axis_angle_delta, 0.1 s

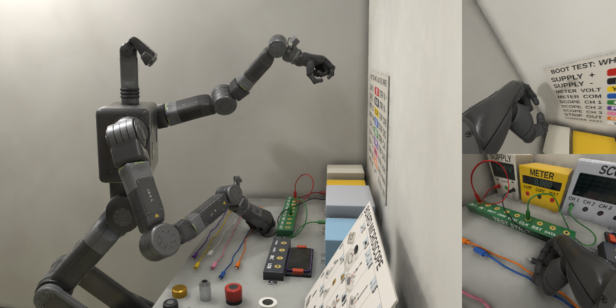R 447 -62 746, 5 49 -87, 98 -20 -6, 0, tips 18 36 105, 19 58 106, 6 43 68, -10 40 61, -21 40 55. L 724 54 1258, 38 -20 -90, -91 -26 -32, 8, tips 18 -30 106, 18 -64 108, 6 -43 74, -10 -40 66, -22 -39 59. Base. Camera 267 -1493 1339, 6 98 -21, 100 -7 -5

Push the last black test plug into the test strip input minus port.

right position: -0.1 0.0 -0.2; rotation: -0.15 0.99 -0.09 0.7; gripper: 0.0; thumb: 0.1 1.5 -0.9; index: 0.2 -1.3 -0.7; middle: 0.0 0.0 -0.2; ring: 0.0 0.0 -0.3; little: 0.0 0.0 -0.1
left position: 0.0 0.0 0.0; gripper: 0.9; thumb: 0.0 0.0 0.0; index: 0.0 0.0 -0.1; middle: 0.0 0.0 0.0; ring: 0.0 0.0 -0.1; little: 0.0 0.0 0.0
base: 0.0 0.0 0.0
